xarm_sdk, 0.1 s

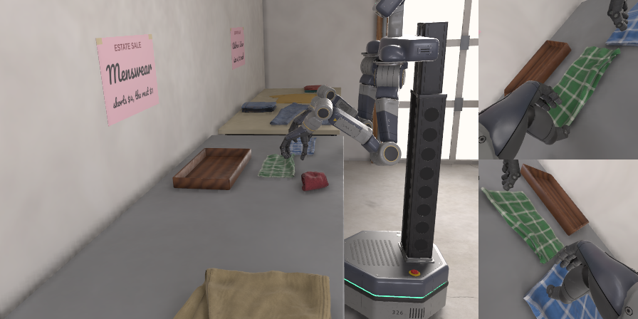R 425 18 836, 5 1 -100, 94 35 5, 44, tips 15 17 124, 21 76 126, 4 77 126, -13 77 122, -27 79 109. L 446 282 837, 5 -1 -100, -92 38 -5, 44, tips 15 -17 124, 21 -77 126, 4 -76 125, -13 -77 122, -28 -79 109. Base. Camera 389 1973 1357, 16 -94 -30, -99 -15 -5
right.set_servo_cartesian([425.1, 17.6, 836.4, 177.1, 0.5, 110.2])
right.set_gripper_position(393)
right.move_thumb(14.5, 17.1, 124.4)
right.move_index(21.0, 76.2, 125.6)
right.move_middle(3.9, 76.8, 125.6)
right.move_ring(-12.5, 76.8, 121.7)
right.move_little(-27.5, 79.2, 109.5)
left.set_servo_cartesian([446.2, 281.8, 837.2, -177.2, 0.5, -112.6])
left.set_gripper_position(390)
left.move_thumb(14.6, -17.4, 124.2)
left.move_index(21.1, -76.6, 125.5)
left.move_middle(4.2, -76.4, 125.4)
left.move_ring(-12.7, -77.2, 121.9)
left.move_little(-27.8, -79.2, 109.2)
base.move(0.0, 0.0, 0.0)

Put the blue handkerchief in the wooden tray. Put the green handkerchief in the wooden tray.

right.set_servo_cartesian([426.6, -2.3, 838.3, 177.6, 0.1, 118.2])
right.set_gripper_position(420)
right.move_thumb(14.6, 15.8, 124.4)
right.move_index(21.0, 77.6, 125.6)
right.move_middle(3.9, 77.7, 125.6)
right.move_ring(-12.5, 78.1, 121.7)
right.move_little(-27.5, 80.8, 109.5)
left.set_servo_cartesian([456.1, 272.3, 839.4, -177.3, -0.1, -120.7])
left.set_gripper_position(419)
left.move_thumb(14.7, -16.6, 124.2)
left.move_index(21.1, -78.1, 125.5)
left.move_middle(4.2, -77.8, 125.4)
left.move_ring(-12.7, -78.9, 121.9)
left.move_little(-27.7, -80.4, 109.2)
base.move(0.0, 0.1, 0.0)
